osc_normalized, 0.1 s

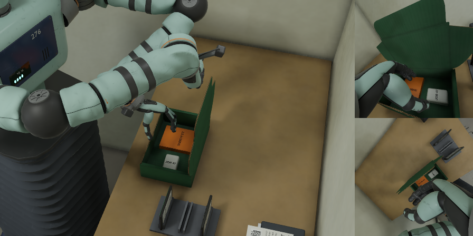R 447 207 380, -29 91 -30, 13 -27 -95, 17, tips 13 26 103, 17 55 105, 3 56 105. L 364 151 126, 33 -21 -92, -52 -86 1, 58, tips 12 -6 104, 18 -76 105, 4 -78 105. Base. Camera 886 -585 1211, -35 56 -75, 84 54 0

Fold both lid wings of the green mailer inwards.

[0.029, -0.063, -0.062, -0.072, 0.086, -0.130, 0.50, -0.008, -0.035, 0.015, 0.000, 0.017, 0.007, 0.000, 0.007, 0.006, -0.031, -0.008, 0.010, -0.064, 0.039, 0.154, 0.08, 0.000, -0.035, -0.001, 0.000, 0.027, -0.001, 0.000, 0.022, 0.000, 0.000, 0.000, 0.000]
